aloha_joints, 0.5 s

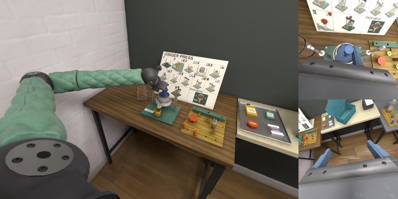R joints -19 62 66 137 -90 90 16, 464 -550 417, 74 20 -65, 21 -98 -6, 110. L joints 57 78 -63 119 -132 54 51, 765 483 158, 72 1 -69, 0 -100 0, 23. Torso joints 725. Base. Head 41 35. Camera 124 57 614, 62 53 -58, 65 -76 0
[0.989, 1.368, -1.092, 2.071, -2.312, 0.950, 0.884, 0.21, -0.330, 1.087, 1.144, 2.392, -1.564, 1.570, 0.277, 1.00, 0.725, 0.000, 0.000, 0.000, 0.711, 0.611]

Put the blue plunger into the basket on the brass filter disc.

[0.971, 1.366, -1.097, 2.068, -2.335, 0.935, 0.897, 0.16, -0.330, 1.087, 1.144, 2.392, -1.564, 1.570, 0.277, 1.00, 0.725, 0.000, 0.000, 0.000, 0.711, 0.611]
